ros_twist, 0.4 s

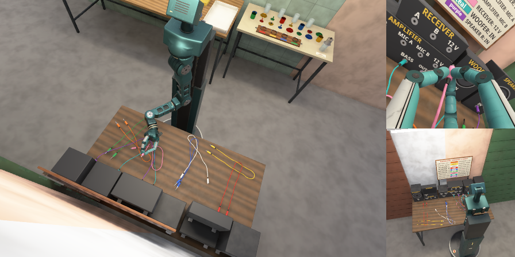R 489 -31 201, 100 6 -6, 7 -98 17, 5, tips 0 -11 151, 8 5 150, -11 6 151. Base. Camera 831 304 1374, -47 -10 -88, -39 91 11

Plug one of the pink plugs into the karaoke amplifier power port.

twist: {linear: {x: 0.118, y: 0.018, z: -0.130}, angular: {x: -0.48, y: 0.46, z: -0.14}}
gripper: {position: 0.010}
thumb: {thumb_x: 0.000, thumb_y: 0.000, thumb_z: 0.000}
index: {index_x: 0.000, index_y: 0.000, index_z: 0.000}
middle: {middle_x: 0.000, middle_y: 0.000, middle_z: 0.000}
cmd_vel: {linear: {x: 0.000, y: 0.000}, angular: {z: 0.000}}
